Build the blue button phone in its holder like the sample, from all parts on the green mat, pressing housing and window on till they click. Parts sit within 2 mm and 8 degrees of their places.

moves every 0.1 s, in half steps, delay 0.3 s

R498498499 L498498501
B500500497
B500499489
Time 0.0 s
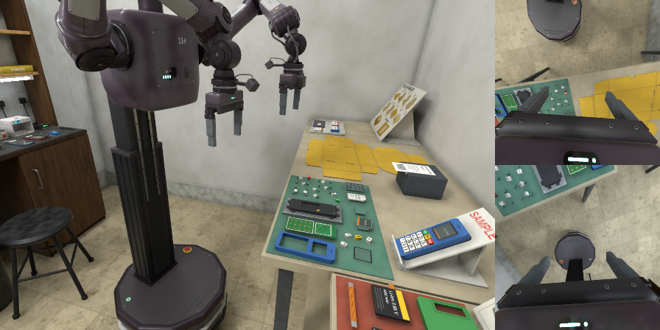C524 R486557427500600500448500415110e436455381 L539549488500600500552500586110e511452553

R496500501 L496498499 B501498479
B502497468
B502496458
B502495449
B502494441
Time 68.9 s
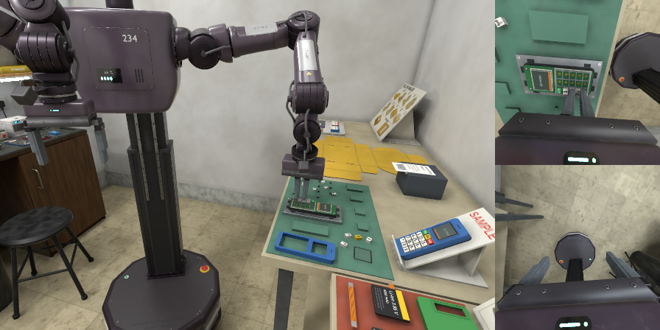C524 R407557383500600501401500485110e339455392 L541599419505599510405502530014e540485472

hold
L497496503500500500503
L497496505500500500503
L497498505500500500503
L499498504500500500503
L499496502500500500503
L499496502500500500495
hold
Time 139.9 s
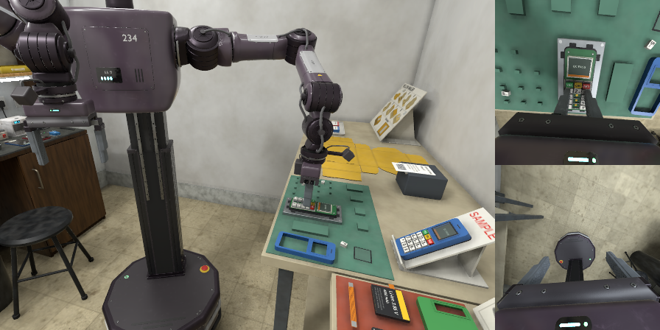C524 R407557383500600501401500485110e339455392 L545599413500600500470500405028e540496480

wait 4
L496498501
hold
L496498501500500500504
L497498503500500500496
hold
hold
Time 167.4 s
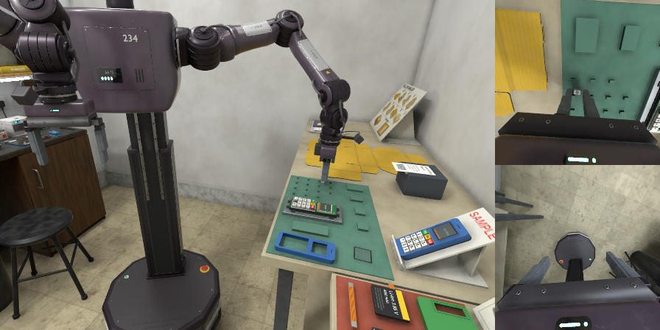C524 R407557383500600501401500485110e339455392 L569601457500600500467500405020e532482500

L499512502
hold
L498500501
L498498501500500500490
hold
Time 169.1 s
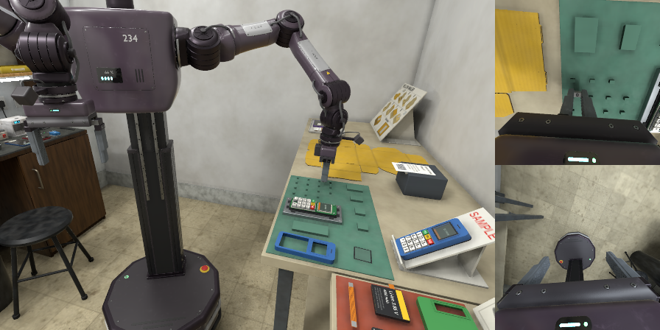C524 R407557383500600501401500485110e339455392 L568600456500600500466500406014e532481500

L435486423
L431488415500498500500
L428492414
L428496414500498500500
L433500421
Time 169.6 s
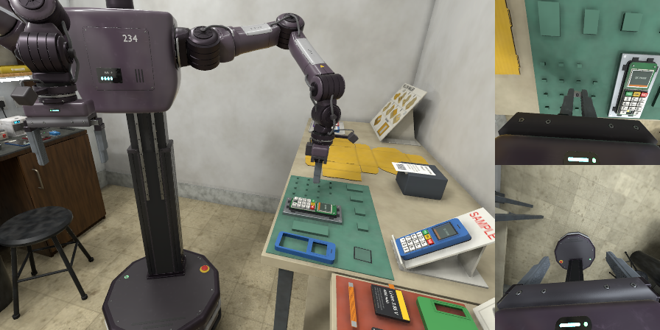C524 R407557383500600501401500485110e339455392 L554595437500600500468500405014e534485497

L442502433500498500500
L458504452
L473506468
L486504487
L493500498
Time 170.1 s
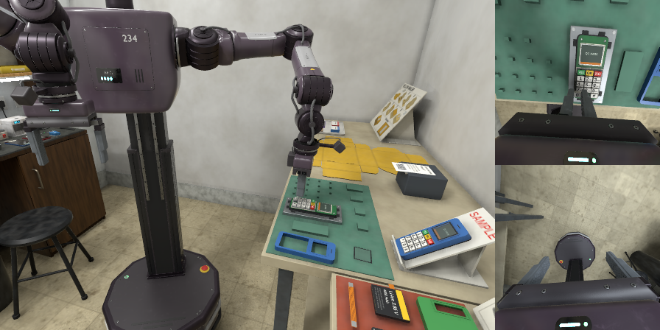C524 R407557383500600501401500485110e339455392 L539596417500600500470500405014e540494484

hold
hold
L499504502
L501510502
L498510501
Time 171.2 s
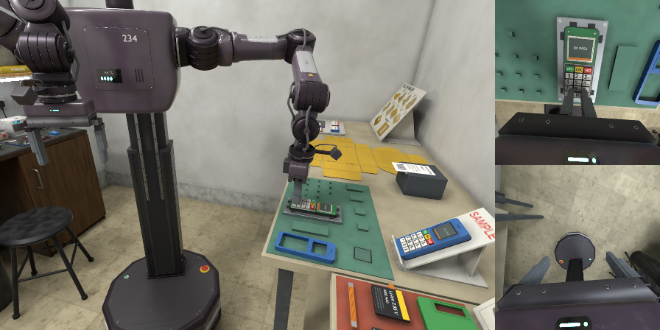C524 R407557383500600501401500485110e339455392 L537599415500600500470500405014e540496482

hold
hold
hold
L497498503498500501493
hold
hold
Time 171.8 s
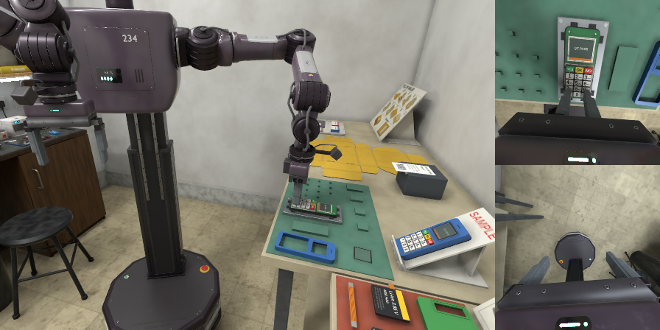C524 R407557383500600501401500485110e339455392 L537599415500600500471500404028e540496481

hold
hold
L498492501
L499486498
L498488484500502500500
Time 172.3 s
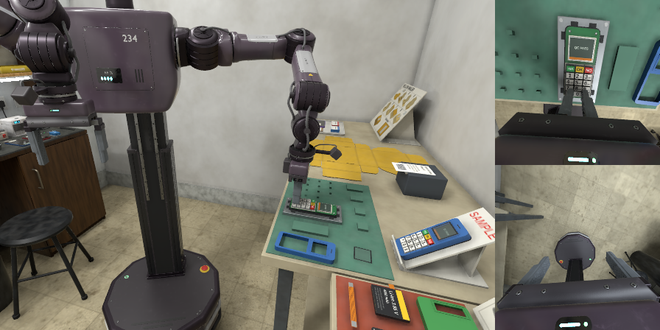C524 R407557383500600501401500485110e339455392 L537599415499600499471499404016e540496482

L495492466500502500540
L493496438499502498540
L493498415501504498540
L492500396502504499540
L490502391500504500533e490544395
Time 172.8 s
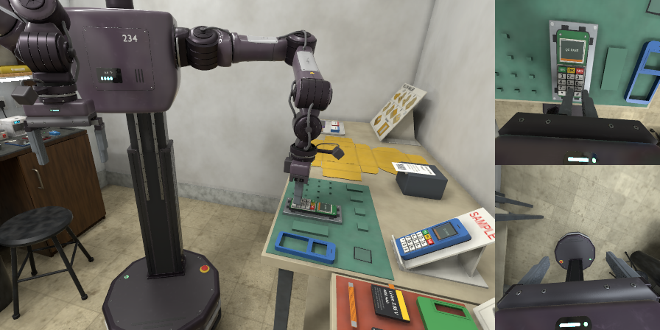C524 R407557383500600501401500485110e339455392 L537597408500600499470499405018e541500476

L490504397
L493506407499502498500
L493512431499502498500
L494512454
L497506480
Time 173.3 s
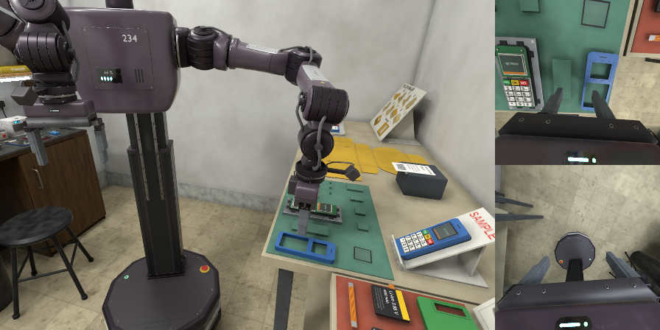C524 R407557383500600501401500485110e339455392 L536598379500600500467500406066e538511450

L499500496
hold
L497498503500502500500
L497498503
hold
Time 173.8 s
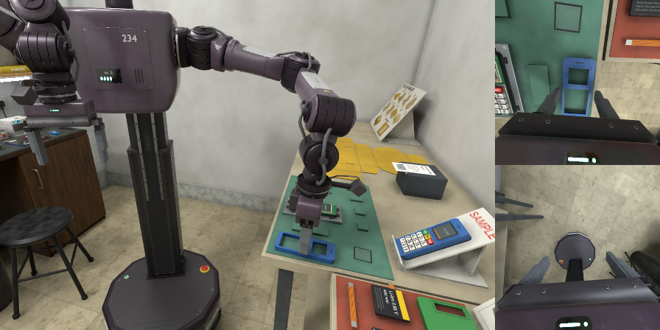C524 R407557383500600501401500485110e339455392 L535600373500600500466500406066e536513444

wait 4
L499498502
hold
hold
L497504503500498500500
L497512505
L497516503
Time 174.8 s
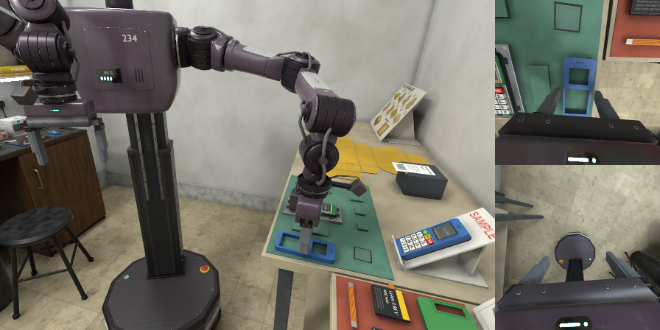C524 R407557383500600501401500485110e339455392 L535600373500600500465500406066e536513444

L498516501
L498508501
hold
hold
L499498502498500501486
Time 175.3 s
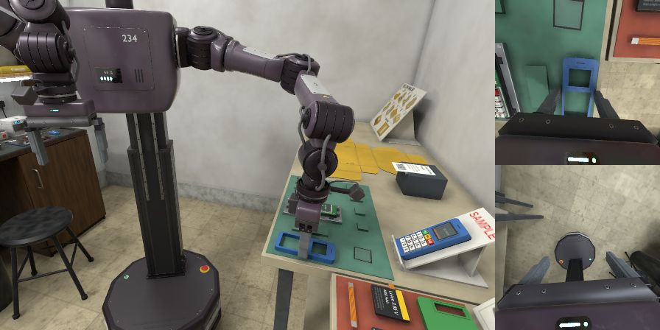C524 R407557383500600501401500485110e339455392 L535604373500600500466500406066e535514443

hold
hold
hold
hold
hold
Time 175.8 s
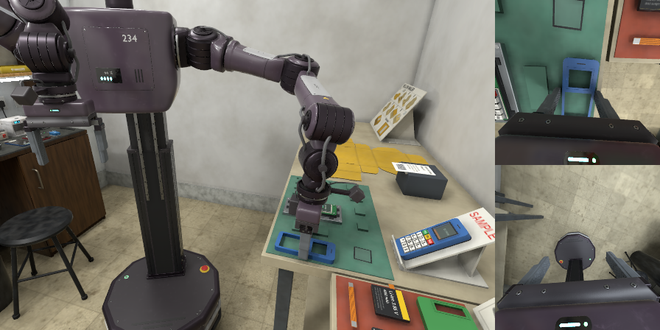C524 R407557383500600501401500485110e339455392 L535604373500600500466499406062e536514444

L497498503500500500491
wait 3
L498488501
L499478504
L503468518500498500500
L510466537
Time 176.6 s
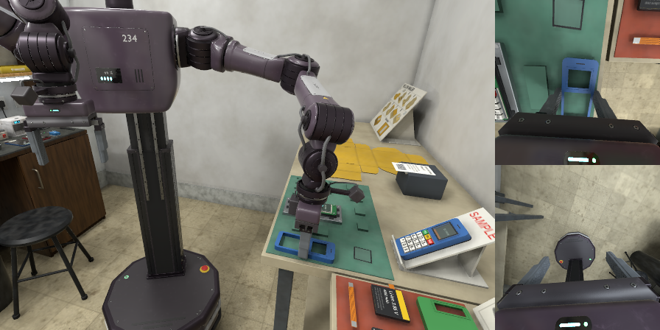C524 R407557383500600501401500485110e339455392 L535604373500600500466500406059e536514444

L520470559500498500500
L527476582500496500500
L531484597500496500500
L535490602500496500500
L534496599
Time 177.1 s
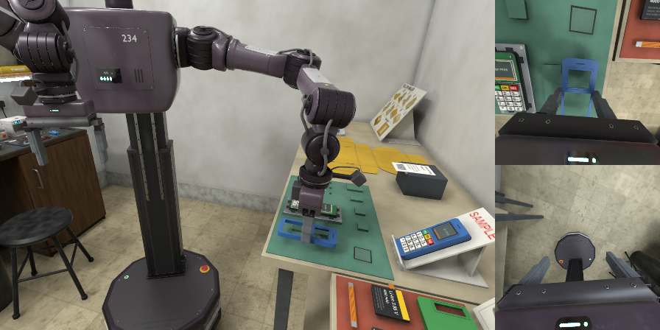C524 R407557383500600501401500485110e339455392 L539597382500600499468499405059e540509457

L528500588500498500500
L521506567502496499500
L513510546
L506506523
hold
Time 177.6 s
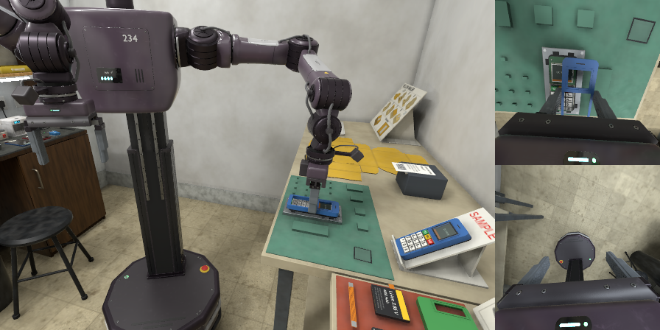C524 R407557383500600501401500485110e339455392 L548595408500600500471500404059e541499478

hold
hold
L496506501
L496512501
L499512502498502501500
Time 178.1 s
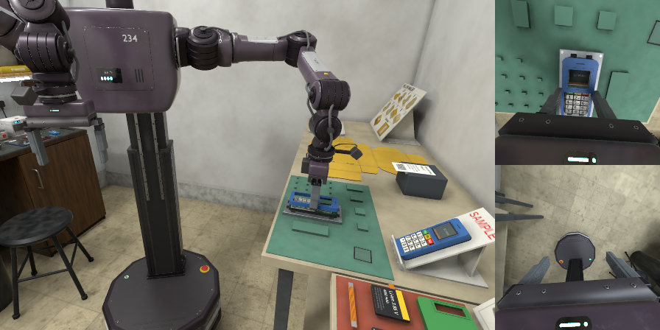C524 R407557383500600501401500485110e339455392 L549597412500600500472500404059e541497479

L499508502
L499504502
L498502501500498500500
L498502501
L498504501
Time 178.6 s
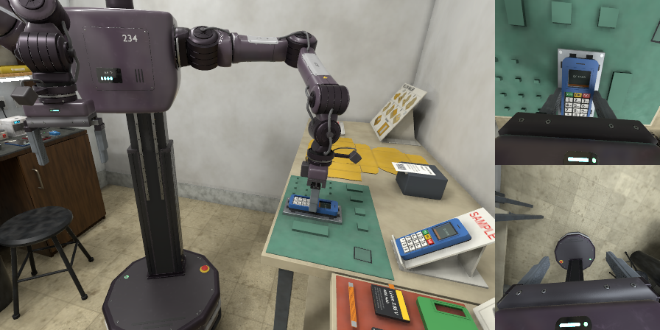C524 R407557383500600501401500485110e339455392 L549600412500600499471499404059e541498479

L499502502
hold
hold
L499504502
L499506502
hold
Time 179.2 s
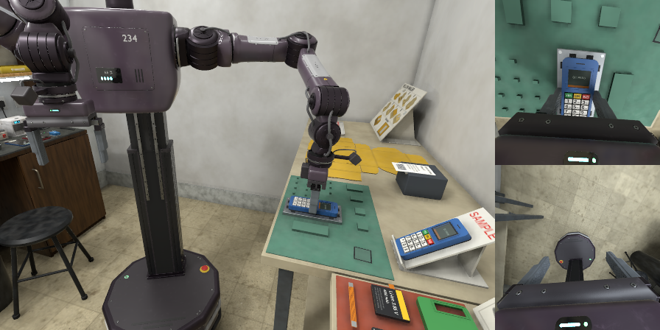C524 R407557383500600501401500485110e339455392 L549601412500600499471499404059e541498478

hold
L499500502
L499494502
hold
hold
hold
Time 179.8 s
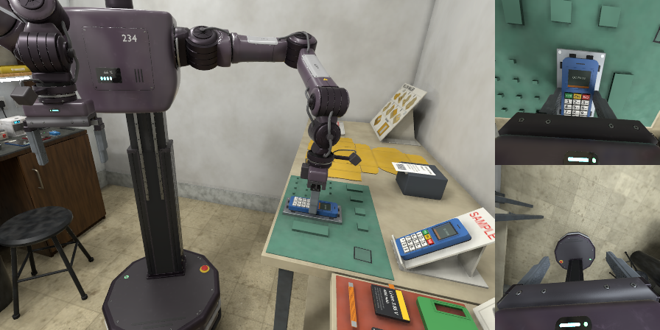C524 R407557383500600501401500485110e340455392 L549601412500600499471499404059e541498478

L497498503
L497500503
hold
L499500502
hold
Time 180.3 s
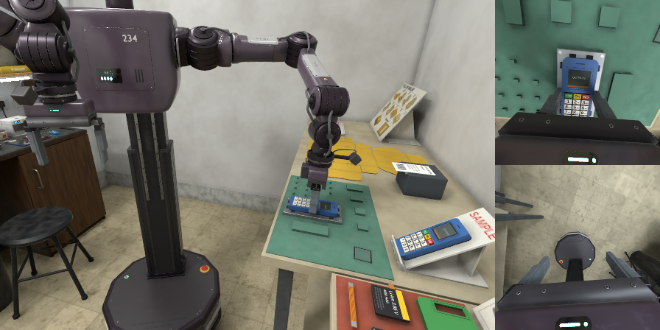C524 R407557383500600501401500485110e339455392 L549601412500600499471499404059e541498478

hold
L499498502500500500514
L499498502500500500504
hold
hold
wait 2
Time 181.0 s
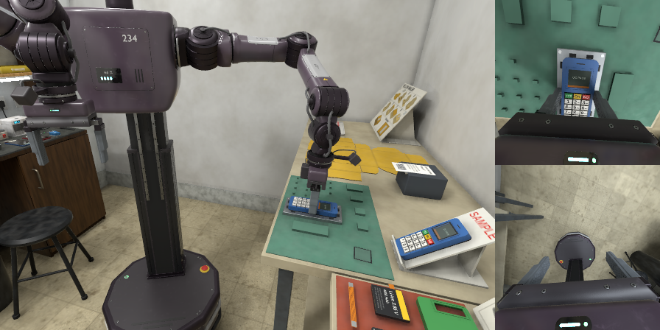C524 R407557383500600501401500485110e339455392 L549601412500600500471499404074e541498478

hold
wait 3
L499486502
L499474498
L504474484499502498500
L511484466502504499487
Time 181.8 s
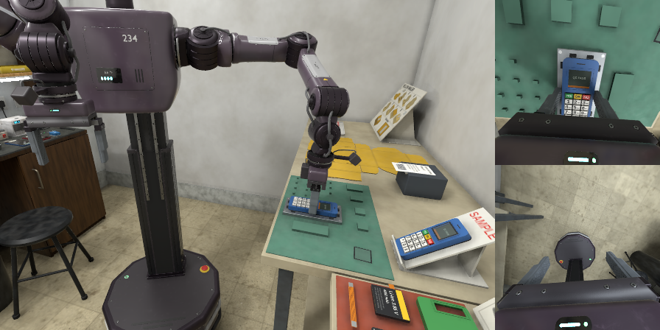C524 R407557383500600501401500485110e339455392 L549601412499600500471499404063e541498479

L526492437502504499500
L536498411500504500500
L541502393500506500500e489546393
L544504388499506498500e478542375
L538506398499504498500e467526374
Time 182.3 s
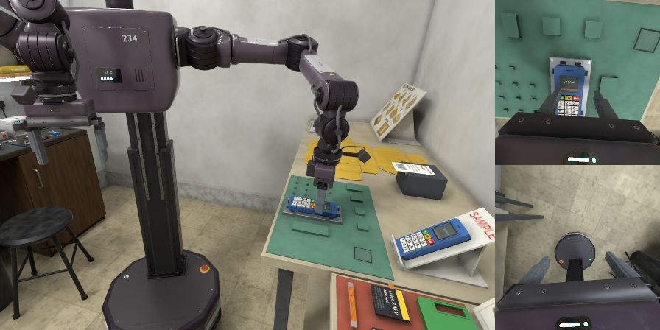C524 R407557383500600501401500485110e339455392 L554596401500600500469500405063e541505467

L530512415499504498500e460510376
L526514430499504498500e448506386
L523520448499504496500e443512398
L514518469e451508427
Le473506464
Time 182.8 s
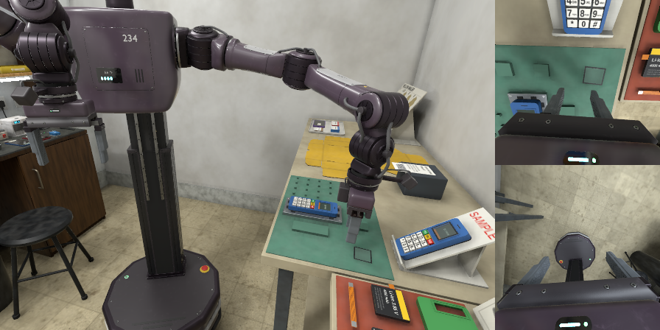C524 R407557383500600501401500485110e339455392 L565599374499600500465500406050e532511435

hold
hold
hold
hold
hold
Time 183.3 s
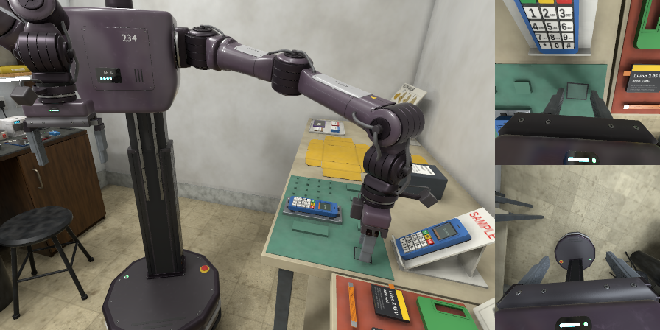C524 R407557383500600501401500485110e339455392 L568603368500600500463500407050e527512426

L493496504
L493496504
hold
hold
hold
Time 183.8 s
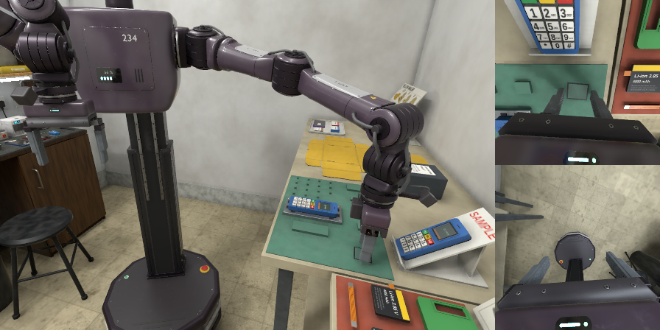C524 R407557383500600501401500485110e339455392 L567602368500600500463500407050e527512427

L495506504500502500500
L495512505
L495510505
L497504503
L495500504
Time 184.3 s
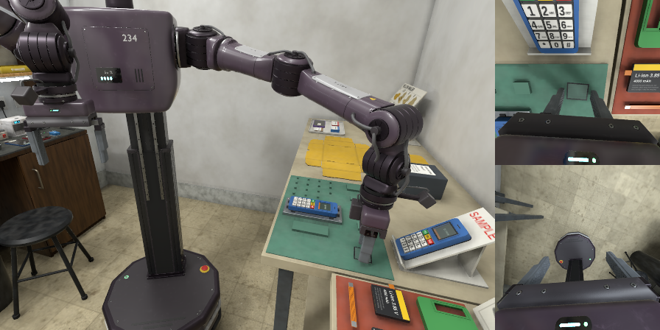C524 R407557383500600501401500485110e339455392 L567604368500600500463500407050e527513426

L495498504498500501500
hold
hold
L495496505500500500490
hold
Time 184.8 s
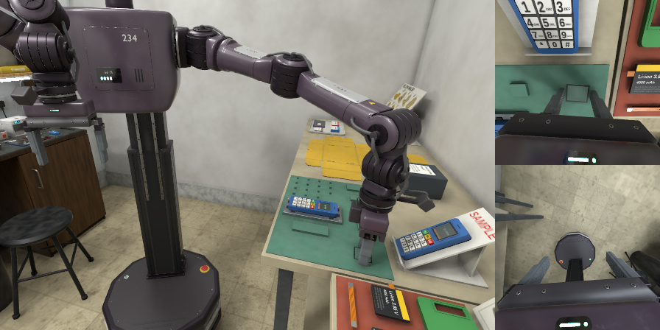C524 R407557383500600501401500485110e339455392 L567605368500600500463499407050e526513426

hold
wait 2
L495498504
hold
hold
L495486504
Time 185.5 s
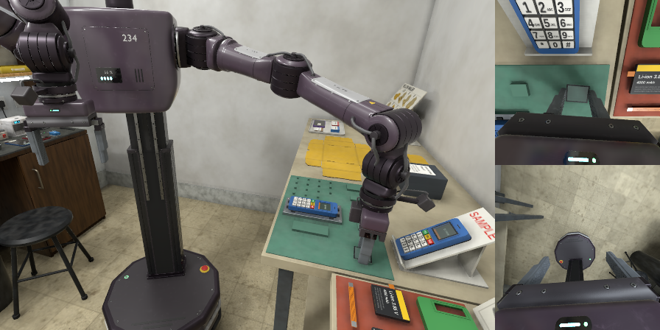C524 R407557383500600501401500485110e339455392 L568605368500600500463500407044e526513426

L494476508
L492468523500498500500
L486462541500496500500
L481464566500496500500
L476472586500496500500
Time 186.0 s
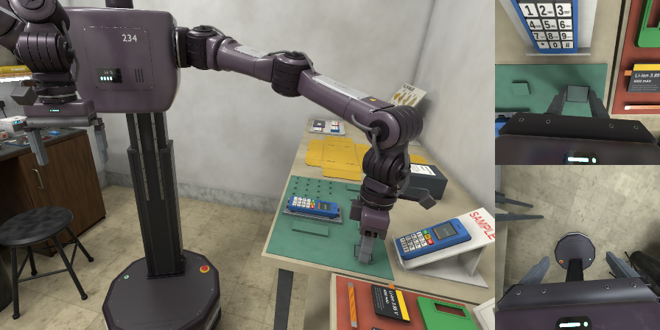C524 R407557383500600501401500485110e339455392 L567602369500600500463500407044e530511431

L471482599500494500500
L470488608501494502500
L469496606501494502500
L473502597501494502500
L477508575
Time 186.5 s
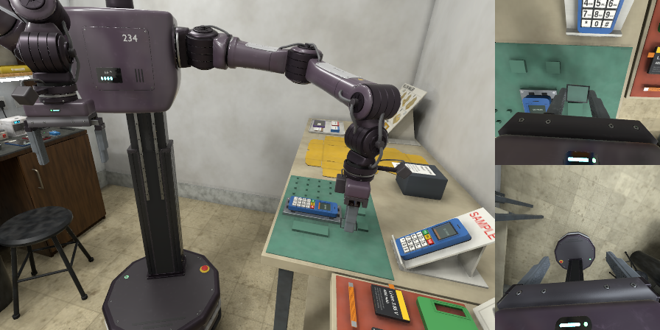C524 R407557383500600501401500485110e339455392 L562595390501600500467500405044e541505461

L485512550501498502500
L491508527
L496502509500498500500
hold
hold
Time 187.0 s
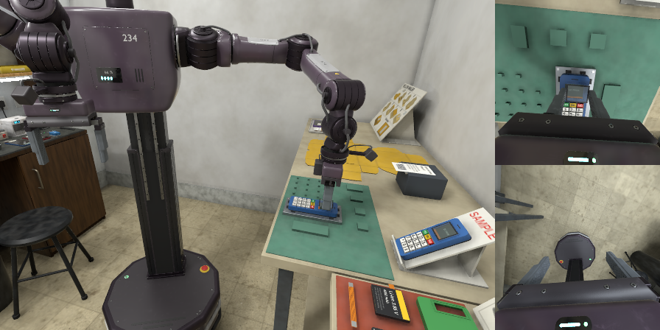C524 R407557383500600501401500485110e339455392 L556597410500600500471500404044e541499477

hold
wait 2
L501498502
hold
hold
L498498501
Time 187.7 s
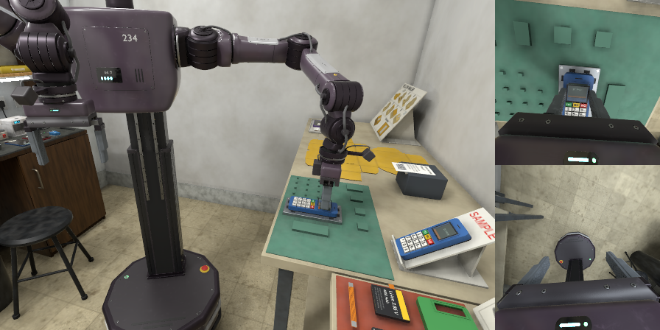C524 R407557383500600501401500485110e339455392 L556597410500600500472500404044e541499477

hold
L499500502
L499504502
L499506502
L496504501
L496502501
hold
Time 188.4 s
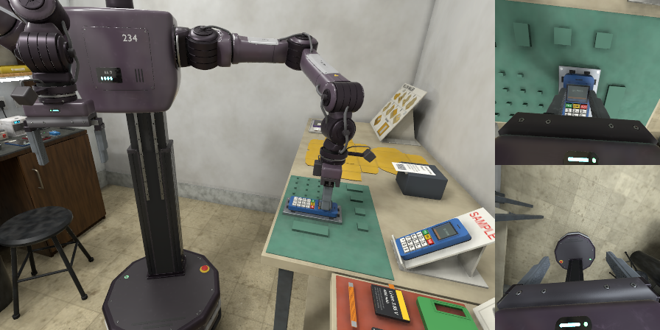C524 R407557383500600501401500485110e339455392 L557598410500600500472500404044e541500476

hold
hold
L498498501500500500515
L498498501500500500504
hold
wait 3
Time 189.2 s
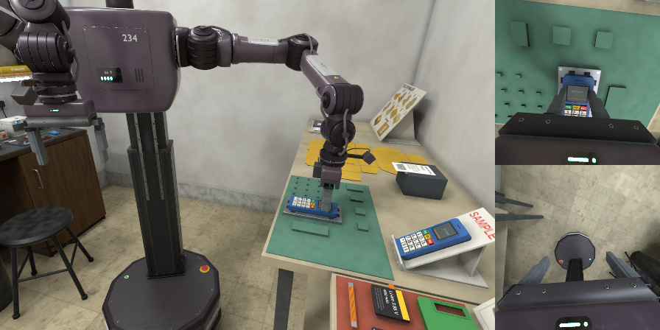C524 R407557383500600501401500485110e339455392 L557599410500600500472500404044e541500476

hold
L497490503
L497486503500500500477
L499488502
hold
hold
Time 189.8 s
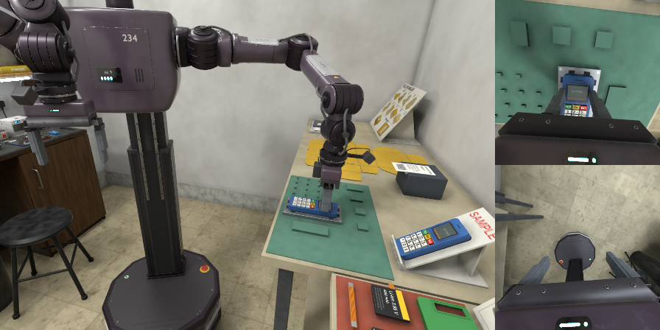C524 R407557383500600501401500485110e339455392 L556598410500600500472500404041e541499476

hold
L497504503
L497508503
L498508501
L498508501
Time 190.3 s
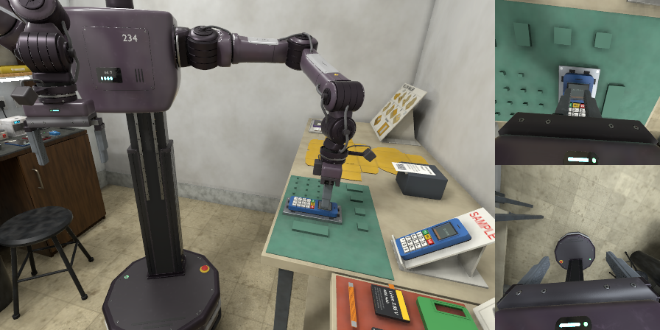C524 R407557383500600501401500485110e339455392 L556597410500600500472500404025e541499476

hold
hold
hold
L498496501
L497480503500500500540
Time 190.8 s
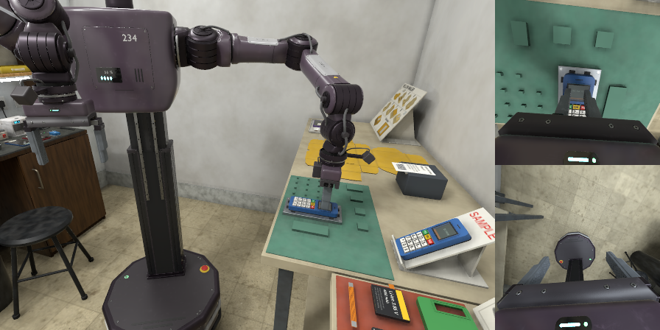C524 R407557383500600501401500485110e340455392 L556599410500600500472500404025e541500476

L493434504500500500540
L490396509499500498540
L488412510499500498540
L488450510500500500540
L490468509501500502536
L490472507
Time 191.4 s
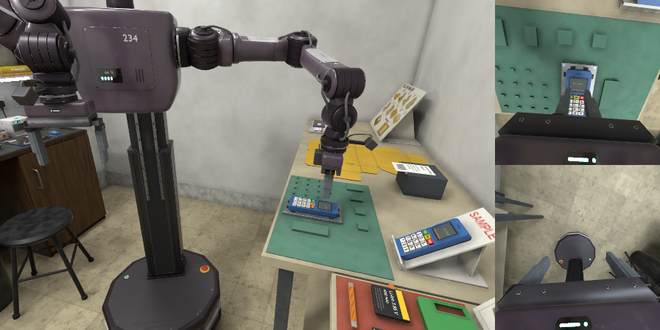C524 R407557383500600501401500485110e339455392 L555584411501600500472500404027e540496481

Re502500499 L488470510e499486504
L481466514e496476507
L474468520e495474512
L472478520e495478518
L474492520e495482512
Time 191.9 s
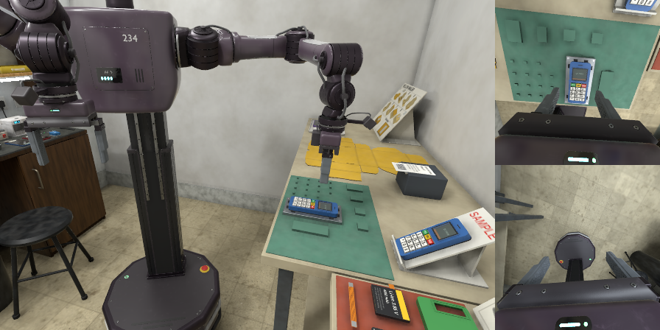C524 R407557383500600501401500485110e339455392 L553575413500600500472500404070e539493484

L481506514
L489516511
L491512507
L495504505
hold
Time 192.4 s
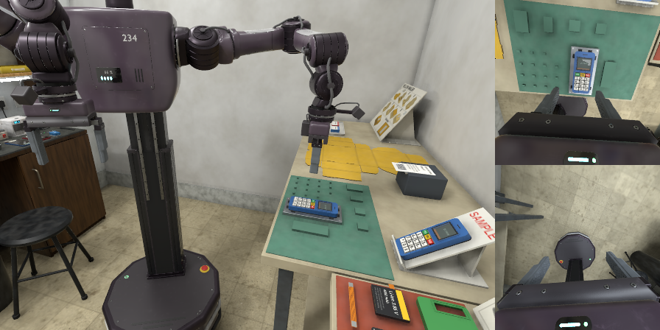C524 R407557383500600501401500485110e340455392 L547573417500600500472500404070e538488488

hold
hold
hold
hold
hold
